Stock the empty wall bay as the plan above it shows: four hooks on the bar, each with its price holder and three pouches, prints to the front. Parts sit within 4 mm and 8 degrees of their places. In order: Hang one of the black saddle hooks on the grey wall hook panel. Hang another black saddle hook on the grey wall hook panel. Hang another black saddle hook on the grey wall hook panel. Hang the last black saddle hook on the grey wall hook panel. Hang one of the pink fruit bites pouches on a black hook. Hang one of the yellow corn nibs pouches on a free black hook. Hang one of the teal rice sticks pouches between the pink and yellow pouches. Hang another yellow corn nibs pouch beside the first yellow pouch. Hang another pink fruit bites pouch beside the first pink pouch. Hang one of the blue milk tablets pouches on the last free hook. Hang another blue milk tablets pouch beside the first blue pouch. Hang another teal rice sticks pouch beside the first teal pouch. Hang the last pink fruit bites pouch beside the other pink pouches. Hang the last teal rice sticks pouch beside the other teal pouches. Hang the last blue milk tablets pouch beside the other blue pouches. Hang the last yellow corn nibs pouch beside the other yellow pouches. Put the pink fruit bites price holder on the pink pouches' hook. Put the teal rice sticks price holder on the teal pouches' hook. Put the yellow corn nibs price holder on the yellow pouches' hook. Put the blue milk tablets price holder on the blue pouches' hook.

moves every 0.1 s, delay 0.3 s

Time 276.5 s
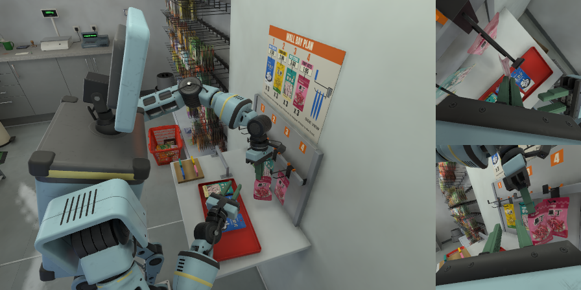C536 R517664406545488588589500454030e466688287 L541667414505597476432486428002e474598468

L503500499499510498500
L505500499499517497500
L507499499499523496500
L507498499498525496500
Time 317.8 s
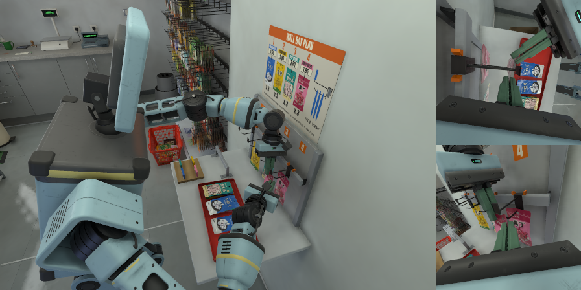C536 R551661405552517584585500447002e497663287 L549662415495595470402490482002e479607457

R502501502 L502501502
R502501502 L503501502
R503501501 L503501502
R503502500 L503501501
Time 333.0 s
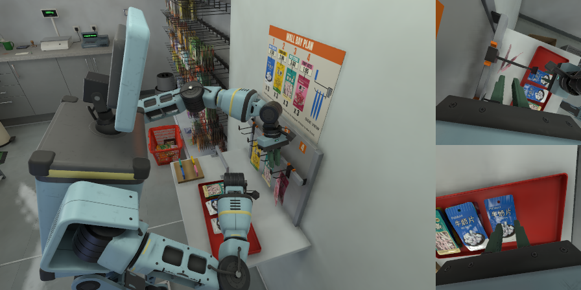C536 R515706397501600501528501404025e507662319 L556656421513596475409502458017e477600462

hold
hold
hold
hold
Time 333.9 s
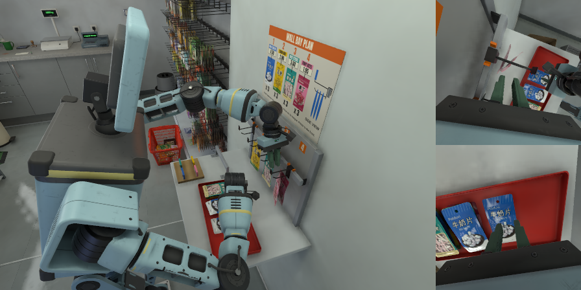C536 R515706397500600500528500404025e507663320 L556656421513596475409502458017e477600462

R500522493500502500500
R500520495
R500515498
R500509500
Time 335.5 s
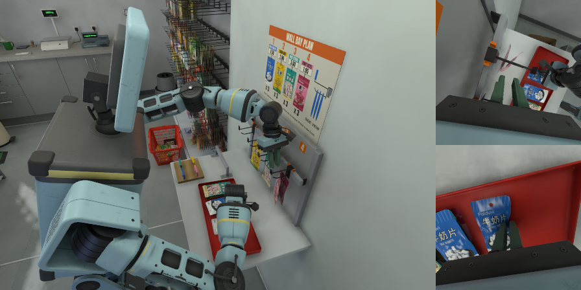C536 R515718394500600500524500403006e504667317 L556656421514596475409502458017e477600462

hold
hold
hold
hold
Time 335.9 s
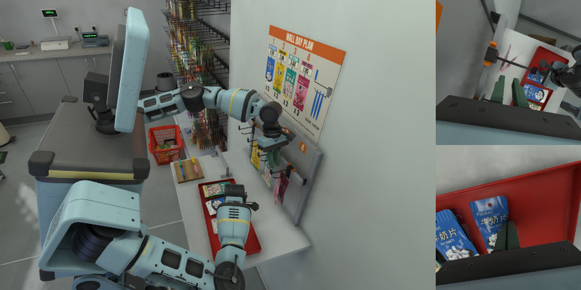C536 R515718394500600501524500403002e504667317 L556656421513596475409502458017e477600462

hold
R500493500
R500485500
R501475501500500499500
R501468502502499496500 L500499500
R502466504507498490500 L497492500
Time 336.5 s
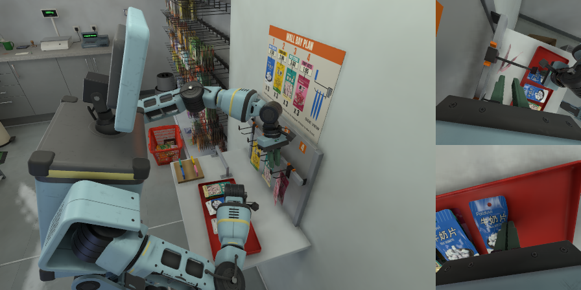C536 R515717394500600500524500403002e504667317 L556656421513596475409502458017e477600462

R503468506511496483500 L492484499
R504470510515495477500 L485474499501500499500
R504472513516495474500 L478469501501499498500
R503474515515495474500 L472475505502498495500e479467529
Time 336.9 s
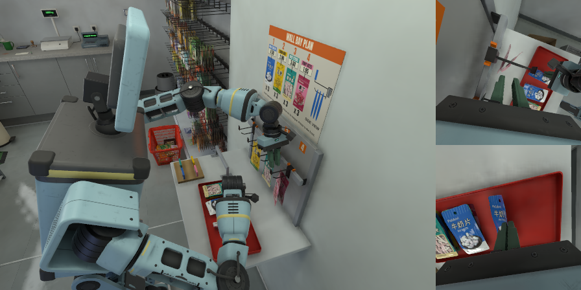C536 R516705395508600505526503403002e507663315 L555655421513596475409502458017e476599463

R501477517514495476500 L467486509503498493500e474469534
R500482514511497482500 L471494509503499494500e478480529
R500490508505499491500 L485497504e492502519
L496500500e504519512
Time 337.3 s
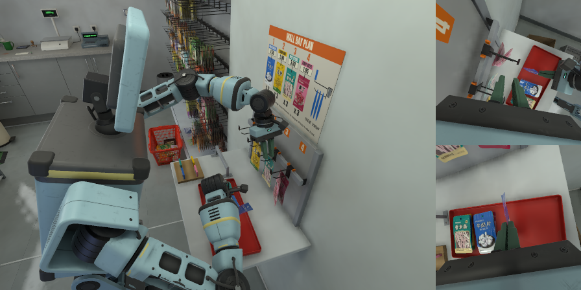C536 R517692400541587528536514408002e506661309 L547644421518596478410507457017e470588472

Re501502502 Le507525509
Le507525507
Le507525505
Le508527503
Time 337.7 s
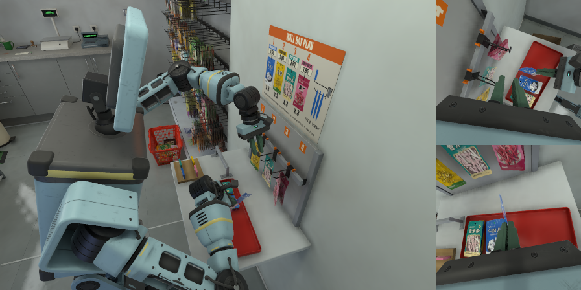C536 R517687404553576538541516410001e506662309 L539642423524595481411513456017e465587481

Le507527502
Le507526500
L500501499e507527498
Le507527496
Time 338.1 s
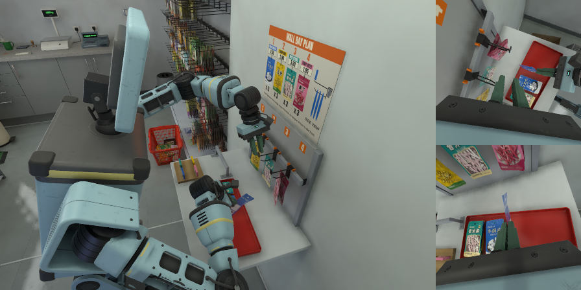C536 R517687404553576538541516410001e506663309 L539642423523595481411513456017e468598484

Le506526495
R500499500501499499500 L499501500500500500533e505525495
R500491509505498491500 L485501507501500497500e495520511
R499481519510497480500 L467501516503499493500e483513531
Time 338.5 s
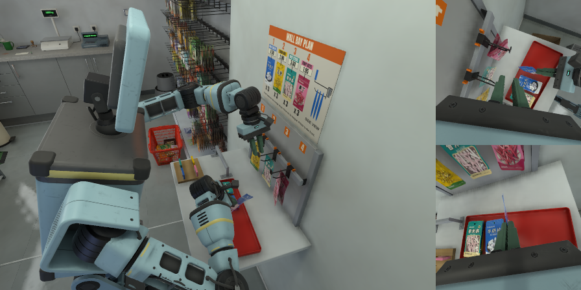C536 R517687404553576538541516410001e506663309 L539642423524595481411513456017e471610483

R497476525512497476500 L461501520504498492500e478509536
R496479525511497478500 L464503518503498494500e482517527
R497480524510498480500 L469502516502499495500e489538512
R497481526510498479500 L469505518502499496500e491555503
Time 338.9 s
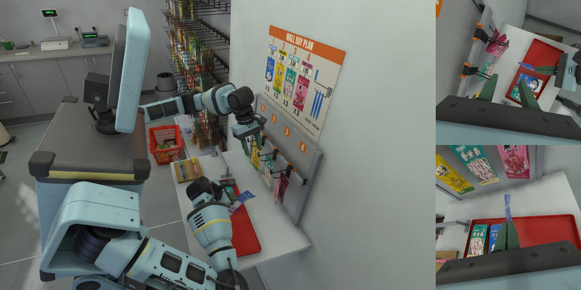C536 R518685406559569542544517412001e505663310 L535642425527595482412516456044e468618488

R494477533511498476500 L463507524503498495500e486556503
R492477535510498476500 L462506525503498494500e482544506
R492482529508499481500 L469505521503499496500e483528507
R495488518505499488500 L482504512502500498500e488513507
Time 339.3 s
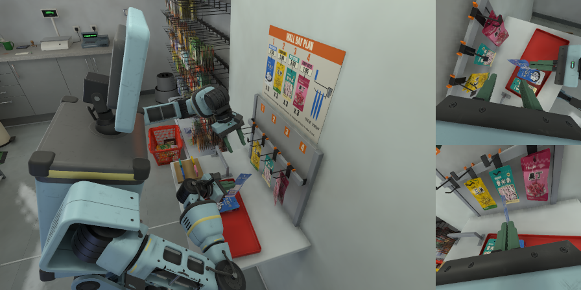C536 R516674418576535555553515417001e504667318 L518643434538592487416528454050e462633496

R499495507 L493502504e494504504
R501500501501500499500 Le499501501
hold
L500501500
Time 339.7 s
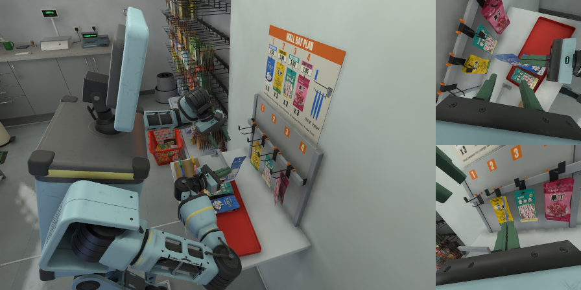C536 R512666430581506558558510419001e503669329 L505645443545589491419536454050e455646499

hold
hold
hold
hold
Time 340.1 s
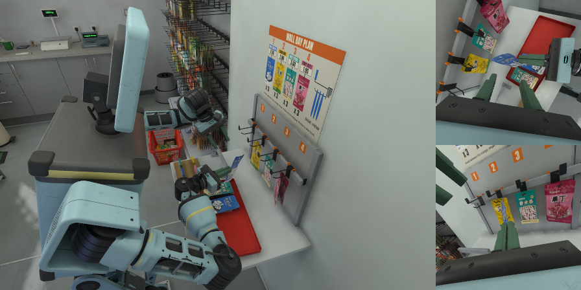C536 R513666431581505558558510419001e503669329 L505645443544589491419536454050e455647499

hold
hold
hold
hold
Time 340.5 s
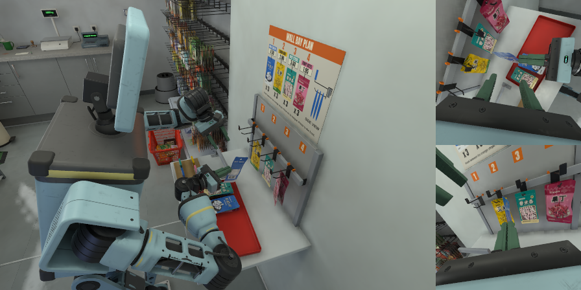C536 R513666431581505558558510419001e503669329 L505645443544589491419536454050e455647499

hold
hold
hold
hold
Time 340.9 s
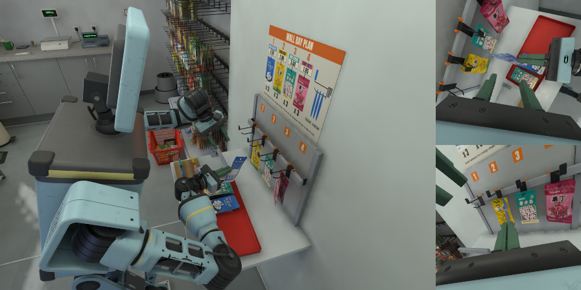C536 R513666431581505558558510419001e503669329 L505645443544589491419536454050e455647499

hold
hold
hold
hold
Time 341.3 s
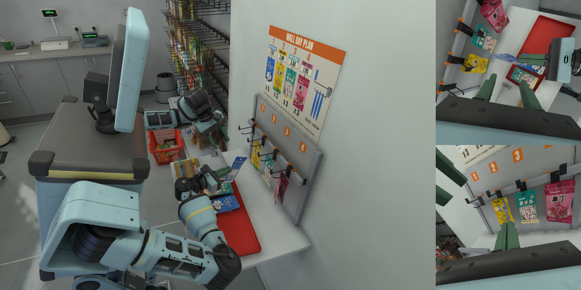C536 R513666431581505558558510419001e503669329 L505645443544589491419536454050e455647499

hold
hold
hold
hold
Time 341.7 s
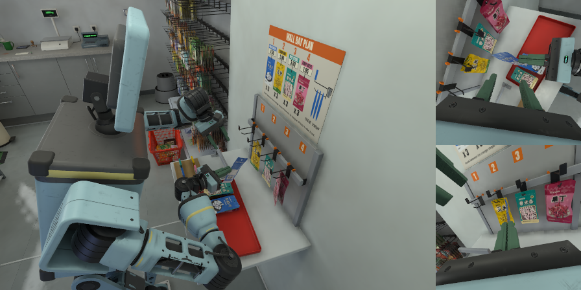C536 R513666431581505558558510419001e503669329 L505645443544589491419536454050e455647499

hold
hold
hold
hold
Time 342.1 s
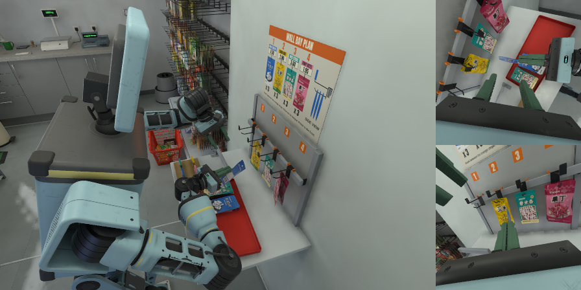C536 R513666431581505559558510419001e503669329 L505645443544589491419536454050e455647499

hold
hold
hold
hold
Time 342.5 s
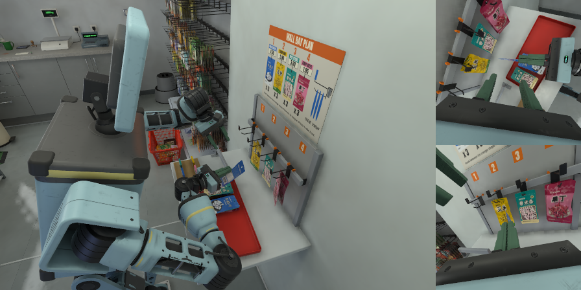C536 R513666431581505559558510419001e503669329 L505645443544589491419536454050e455647499

hold
hold
hold
hold
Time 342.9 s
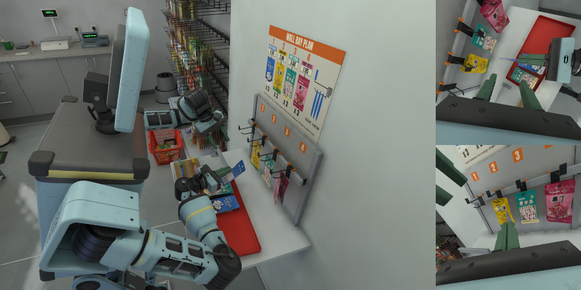C536 R513666431581505559558510419001e503669329 L505645443544589491419536454050e455647499

hold
hold
hold
hold
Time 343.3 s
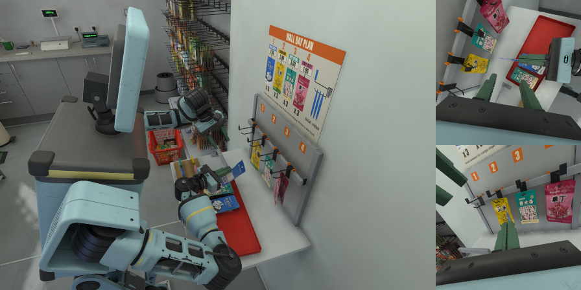C536 R513666431581505559558510419001e503669329 L505645443544589491419536454050e455647499

hold
hold
hold
hold
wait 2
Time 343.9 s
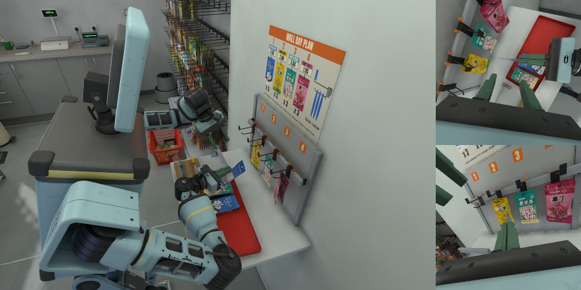C536 R513666431581505559558510419001e503669329 L505645443544589491419536454050e455647499

hold
hold
hold
hold
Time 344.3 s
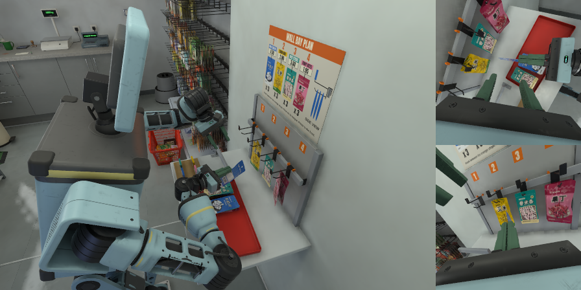C536 R513666431581505559558510419001e503669329 L505645443544589491419536454050e455647499

hold
hold
hold
hold
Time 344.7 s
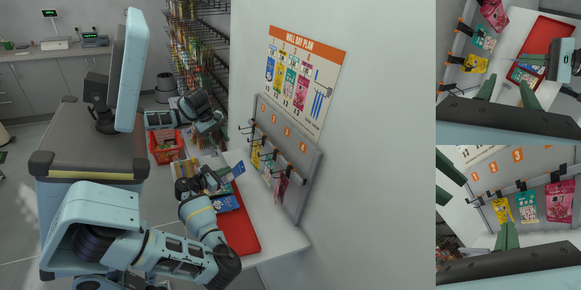C536 R513666431581505559558510419001e503669329 L505645443544589491419536454050e455647499

hold
hold
hold
hold
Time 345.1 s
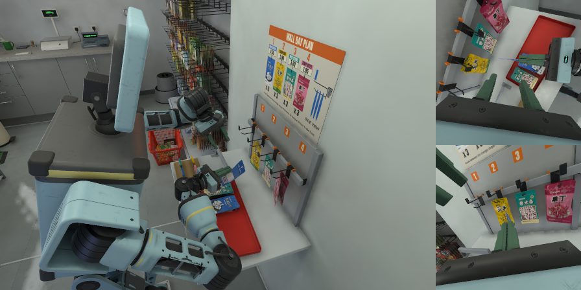C536 R513666431581505559558510419001e503669329 L505645443544589491419536454050e455647499

hold
hold
hold
hold
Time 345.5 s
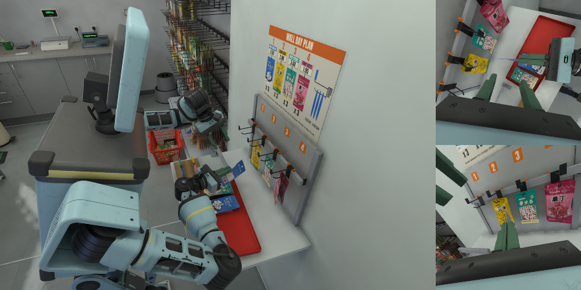C536 R513666431581505559558510419001e503669329 L505645443544589491419536454050e455647499

hold
hold
hold
hold
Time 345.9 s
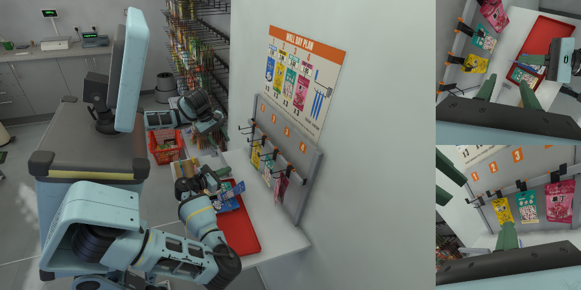C536 R513666431581505559558510419000e503669329 L505645443544589491419536454050e455647499

hold
hold
hold
hold
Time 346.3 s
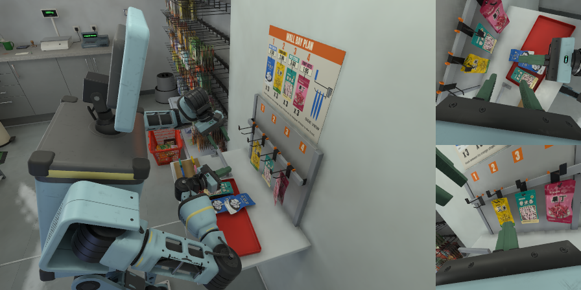C536 R513666431581505559558510419000e503669329 L505645443544589491419536454050e455647499

hold
hold
hold
hold
hold
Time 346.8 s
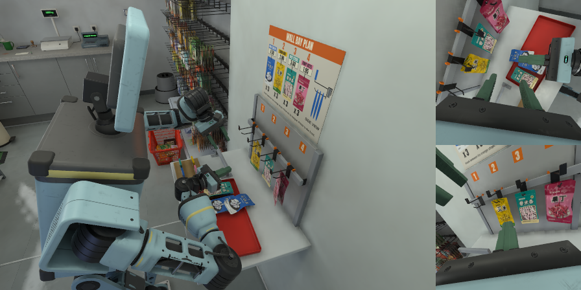C536 R513666431581505559558510419000e503669329 L505645443544589491419536454050e455647499

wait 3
R500503497497501504525
R500507493493501509500
R501511488488502515500
R503515485484504519500
R503518484482505521500
R503519484482505522500
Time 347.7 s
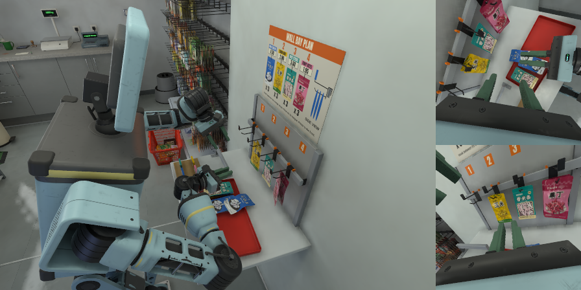C536 R513668429581516557556509418021e503669329 L505645443544589491419536454050e455647499

R505520484482505522500
R506521484481505522500
R507522485481505522500
R508522486481505522500
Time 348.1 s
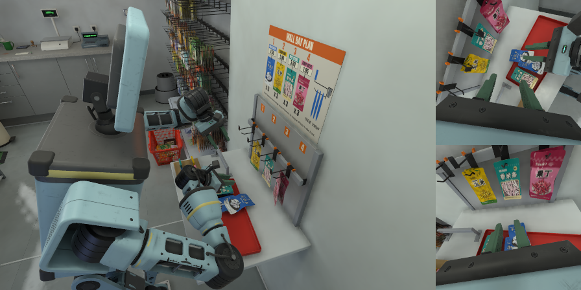C536 R514675423575549545549504413025e504667329 L505645443544589491419536454050e455647499

R509523486481506521500e505490513
R509523487481506521500e512479512
R511523488481506521500e515470513
R512521488481506520500e514468514
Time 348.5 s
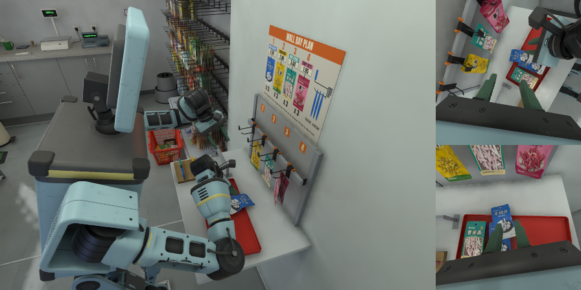C536 R517684416556580521544493410025e505665333 L505645443544589491419536454050e455647499

R510516491485504515500e509474513
R507512494490503510500e505483510
R503506497495502505500e503491506
hold
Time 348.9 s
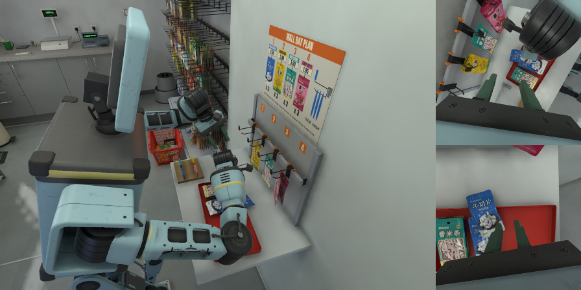C536 R523695410527595488540477411025e510654339 L505645443544589491419536454050e455646499

hold
hold
R499505501503499503475
R496510503505498506500e501501492
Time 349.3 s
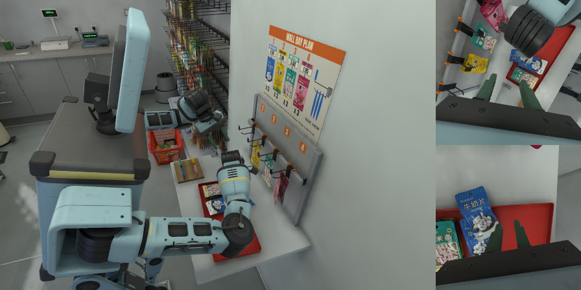C536 R524698409520596481539474412025e512650342 L505645443544589491419536454050e455647499

R493517504508498509500e501501488
R491522506511497511500e498509486
R491524506511497511500e496515487
R492523504508498509500
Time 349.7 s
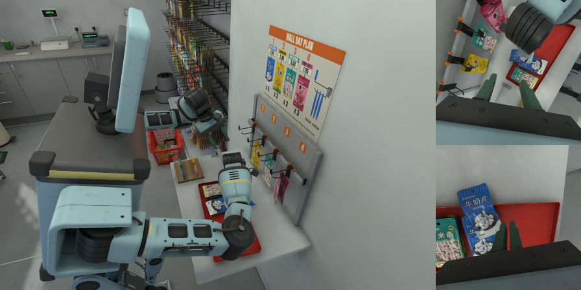C536 R522700410515598486542481412000e512650341 L505645443544589491419536454050e455647499

R495520503505499505500
R499518501
R500515500
R500512500
